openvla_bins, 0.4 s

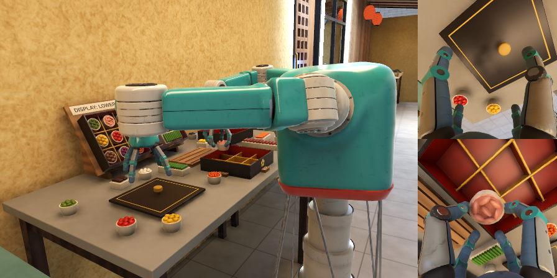R 31 17 1221, 4 97 24, -45 23 -86, 55, tips 0 -42 123, 39 0 123, 0 27 120, -26 0 120. L -181 91 892, 4 97 24, 37 -24 90, 126, tips 0 73 123, 73 0 123, 0 -73 123, -73 0 123. Base. Camera 1188, -4 -97 -24

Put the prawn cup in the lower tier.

128 139 146 130 148 133 129 128 124 129 136 128 130 128 135 130 121 128 130 128 128 128 128 128 128 255 128 128 128 128 128 128 128 128 128 128 128 128 128 128 128
